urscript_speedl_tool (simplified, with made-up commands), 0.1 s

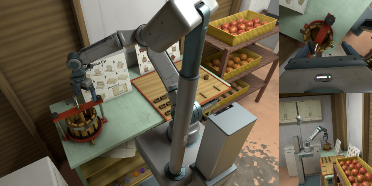R -329 726 790, 0 100 -1, 91 0 -42, 110. Base. Camera 1005, -3 67 74, 100 5 0

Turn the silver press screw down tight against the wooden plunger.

speedl(in_tool([-0.106, 0.130, 0.004, -0.02, 0.00, -0.51]), a=5)
rq_move(0)
set_base([0.000, 0.000, 0.00])
